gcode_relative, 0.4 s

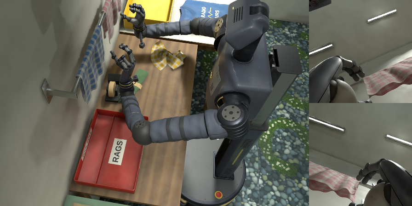R 531 -347 1148, 67 34 66, -70 0 71, 47, tips 15 16 124, 24 77 125, 6 78 125, -10 40 66, -22 39 60. L 535 -104 1141, 64 -42 64, 71 0 -71, 47, tips 15 -16 124, 24 -78 125, 6 -78 125, -10 -40 66, -21 -39 60. Base. Camera 316 765 2099, 3 -54 -84, -99 -10 3

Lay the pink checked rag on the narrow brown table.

T1 G91 G1 X9.9 Y9.9 Z25.8 A-0.5 B0.0 C0.0 S46.8
T2 G91 G1 X17.9 Y-10.9 Z22.7 A0.0 B0.0 C0.0 S46.9
